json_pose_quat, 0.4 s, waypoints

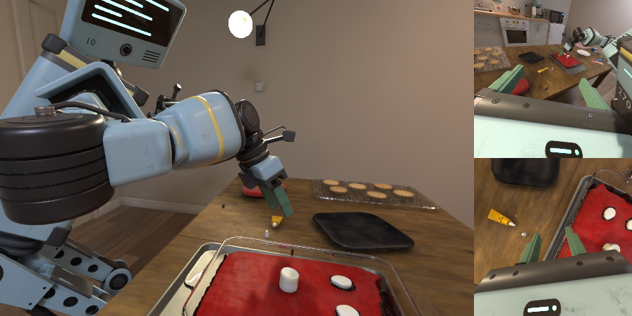R 418 -491 124, 44 -15 -88, -15 -98 10, 48. L 413 92 318, 15 -97 -18, -99 -14 -5, 110. Camera 80 -885 331, 49 85 -19, 87 -50 1
{"right": {"position": [0.418, -0.491, 0.124], "rotation": [0.065, 0.968, -0.062, 0.234], "gripper": 0.048}, "left": {"position": [0.413, 0.092, 0.318], "rotation": [0.404, 0.571, -0.515, 0.496], "gripper": 0.110}}

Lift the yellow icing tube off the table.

{"right": {"position": [0.468, -0.430, 0.120], "rotation": [0.011, 0.971, 0.150, 0.186]}}
